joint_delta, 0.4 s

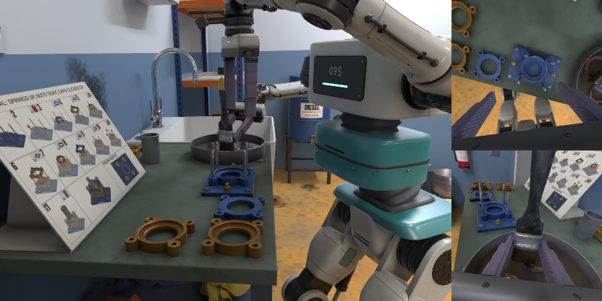R joints 105 137 -117 138 -56 41 -64, 322 -307 73, 68 59 -43, 66 -75 2, 50. L joints 117 2 -85 84 -63 98 -95, 367 -60 204, 0 0 -100, 0 -100 0, 128. Torso joints 304. Base. Camera 648 726 331, -28 -92 -27, -95 30 -2

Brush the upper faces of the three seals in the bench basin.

R535421508377569553486490 L501502501504500499502500 B500500500
